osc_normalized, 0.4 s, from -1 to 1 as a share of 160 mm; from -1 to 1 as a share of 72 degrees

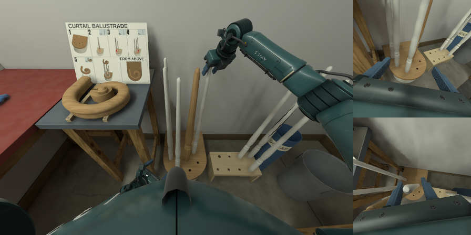R 677 -156 768, 48 19 -85, 36 -93 -1, 46. L 386 93 360, 72 -50 -48, -57 -82 -1, 110. Base. Head 0 46. Camera 110 0 1037, 70 0 -72, 0 -100 0

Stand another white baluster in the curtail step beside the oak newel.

[-0.004, -0.050, 0.377, 0.000, -0.003, -0.010, 0.16, 0.000, 0.000, 0.000, 0.000, 0.000, 0.000, -1.00, 0.000, 0.000, 0.000, 0.000, 0.000]
